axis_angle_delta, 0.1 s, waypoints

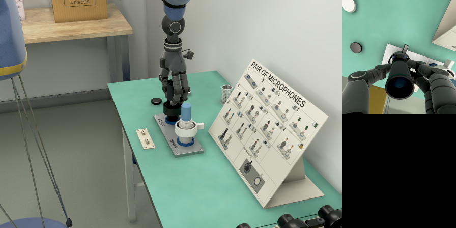R 638 -171 912, -1 1 -100, 18 -98 -1, 36, tips 0 -30 176, 15 29 178, -15 28 178. Base. Camera 137 -1417 1576, 32 82 -48, 93 -37 0

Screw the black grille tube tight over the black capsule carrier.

position: 0.2 -0.1 0.0; rotation: -0.01 0.01 -1.00 44.1; gripper: 3.3; thumb: 0.0 0.2 0.0; index: 0.0 -0.1 0.0; middle: 0.0 -0.2 0.0
base: 0.0 0.0 0.0
